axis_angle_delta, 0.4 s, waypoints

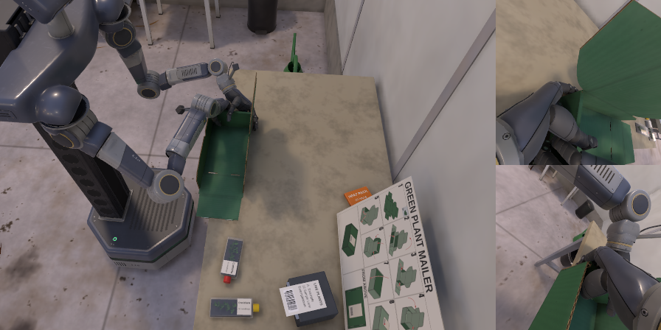R 425 116 27, 21 1 -98, -1 100 0, 9, tips 15 35 124, 22 59 125, 4 59 125, -12 59 121, -27 58 108. L 514 89 54, 1 -96 -28, -87 -15 48, 96, tips 20 10 123, 23 -105 124, 7 -106 126, -10 -40 66, -21 -39 59. Base. Camera 592 -809 1119, -3 55 -83, 100 8 1

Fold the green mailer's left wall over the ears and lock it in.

right position: 0.1 0.0 0.0; rotation: 0.44 0.26 -0.86 0.2; gripper: 2.2; thumb: 0.0 -0.7 0.0; index: 0.0 0.7 0.0; middle: 0.0 0.5 0.0; ring: 0.0 0.6 0.0; little: -0.1 1.2 0.1
left position: -0.1 0.0 -0.4; rotation: -0.52 -0.85 -0.07 0.8; thumb: -0.8 -0.2 0.0; index: 0.0 0.0 0.0; middle: 0.0 0.0 0.0; ring: 0.0 0.0 0.0; little: 0.0 0.0 0.0
base: 0.0 0.0 0.0
